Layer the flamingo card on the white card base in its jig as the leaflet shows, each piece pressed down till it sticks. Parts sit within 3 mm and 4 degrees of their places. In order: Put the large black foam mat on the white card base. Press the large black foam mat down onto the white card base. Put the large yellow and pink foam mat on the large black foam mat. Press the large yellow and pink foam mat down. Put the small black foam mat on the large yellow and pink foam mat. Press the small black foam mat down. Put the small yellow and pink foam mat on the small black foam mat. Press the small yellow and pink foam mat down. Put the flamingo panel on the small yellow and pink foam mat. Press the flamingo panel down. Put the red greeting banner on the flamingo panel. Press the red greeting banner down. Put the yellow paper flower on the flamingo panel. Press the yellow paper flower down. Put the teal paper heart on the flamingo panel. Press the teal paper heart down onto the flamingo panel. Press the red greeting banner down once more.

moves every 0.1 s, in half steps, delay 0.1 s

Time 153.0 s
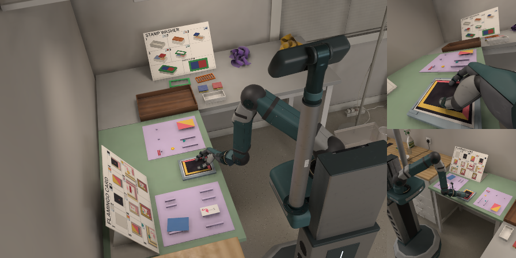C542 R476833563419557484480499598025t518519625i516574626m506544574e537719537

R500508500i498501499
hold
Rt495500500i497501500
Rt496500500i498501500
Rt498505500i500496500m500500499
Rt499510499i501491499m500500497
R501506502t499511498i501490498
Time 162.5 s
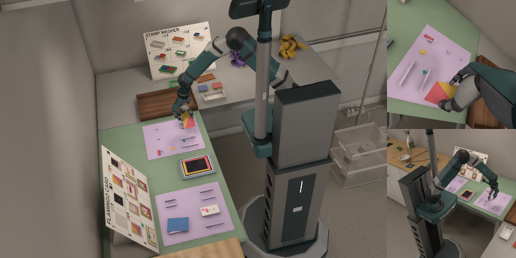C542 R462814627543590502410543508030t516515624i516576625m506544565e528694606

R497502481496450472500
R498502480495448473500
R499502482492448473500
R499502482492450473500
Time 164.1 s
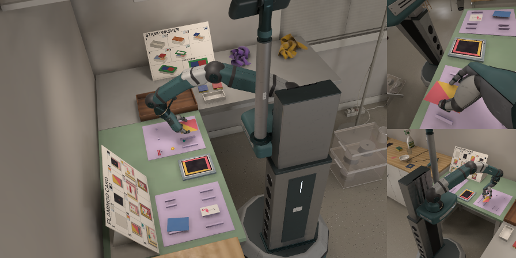C542 R462819616553567552526546415030t516515624i516576625m506544565e503729600

R501518490473470480500
R502512492481478486500
R502508495486486492500
R501504497493492495500
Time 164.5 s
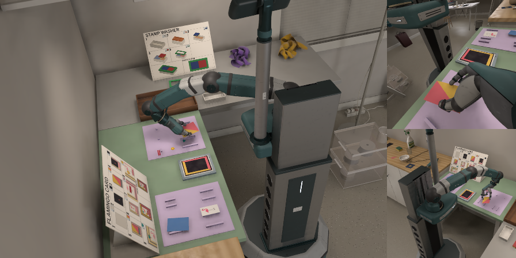C542 R462823614551570550547526416030t516515624i516576625m506544565e499742599

hold
hold
hold
B505500500
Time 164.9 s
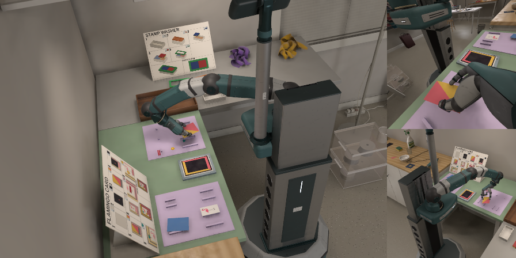C542 R462823614551570550550524416030t516515624i516576625m506544565e499744599

B517500500
B532500500
R499502507 B544500500
B548500500
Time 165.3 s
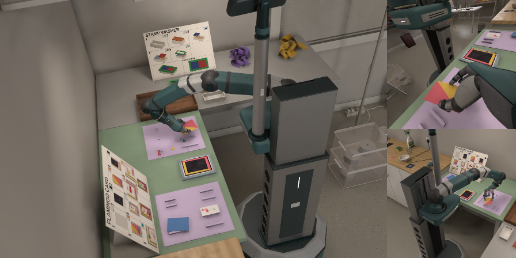C542 R460823622551570550549524416030t516515624i516576625m506544565e497744605

B542500500
B529500500
hold
hold
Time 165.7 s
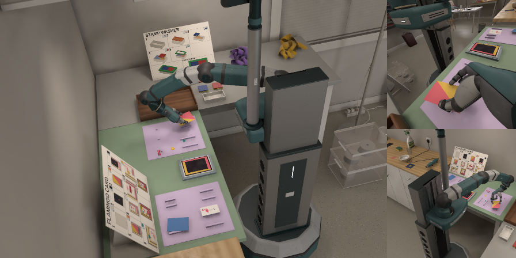C542 R457823638551570550549523416030t516515624i516576625m506544565e494744623

hold
hold
hold
hold
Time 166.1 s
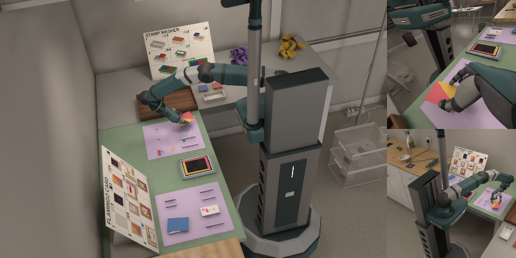C542 R457823638551570550549524416030t516515624i516576625m506544565e494744623

R502502499
R502518499
R502534499
R499536498
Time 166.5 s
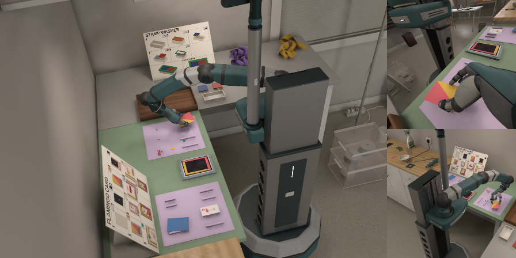C542 R457826637551570550549524416030t516515624i516576625m506544565e493745623

R499528498
R502518499
R502512499
R500506500
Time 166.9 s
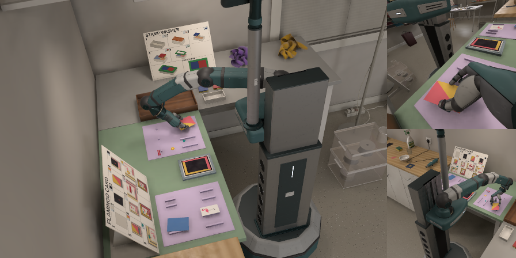C542 R457831637551570550549524416030t516515624i516576625m506544565e493750623

hold
hold
hold
Rt500503500i500497500
Rt500498500i500503500m500500504
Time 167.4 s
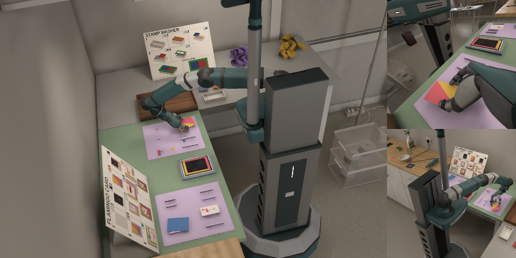C542 R457832637551570550549524416030t516515624i516576625m506544565e493751623

Rt499492500i499510500m500500506
Rt499490500i499512500m500501507
Ri500510500m500500506
Rt500496500
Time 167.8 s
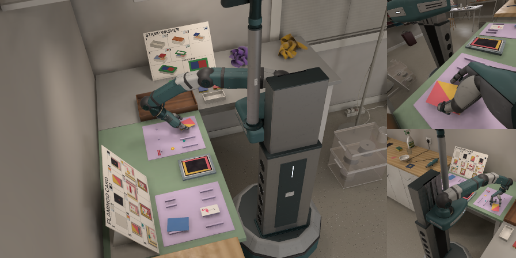C542 R457832637551570550549524416042t515507625i515586626m506544571e493751623

hold
Rm500500501
R501498502
R501492502
R500480500
